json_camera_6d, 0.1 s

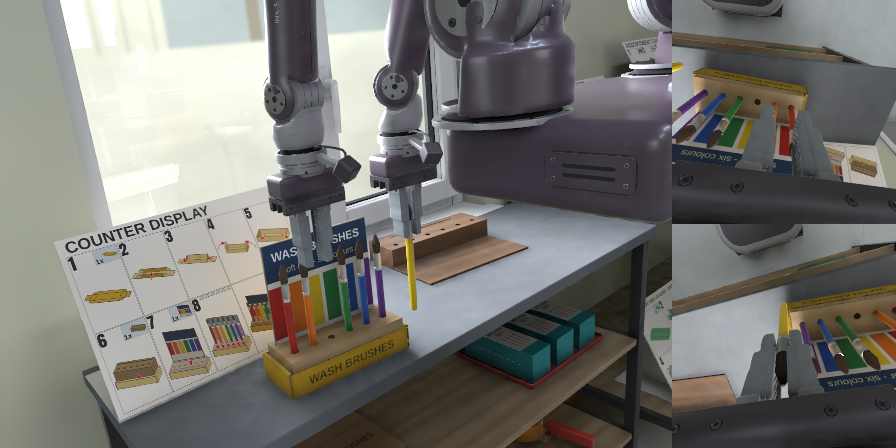R 114 5 899, 11 95 30, -83 25 -50, 13. L -30 43 803, 12 95 30, -83 26 -49, 21. Base. Camera 502, -11 -95 -29
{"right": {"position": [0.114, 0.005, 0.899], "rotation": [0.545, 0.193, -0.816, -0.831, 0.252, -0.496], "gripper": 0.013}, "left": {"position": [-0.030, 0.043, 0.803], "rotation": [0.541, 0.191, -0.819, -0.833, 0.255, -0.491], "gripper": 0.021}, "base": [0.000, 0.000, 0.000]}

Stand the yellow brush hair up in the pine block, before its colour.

{"right": {"position": [0.065, 0.017, 0.876], "rotation": [0.546, 0.191, -0.816, -0.832, 0.242, -0.500], "gripper": 0.009}, "left": {"position": [-0.068, 0.058, 0.776], "rotation": [0.542, 0.190, -0.819, -0.834, 0.245, -0.495], "gripper": 0.021}, "base": [0.000, 0.000, 0.000]}
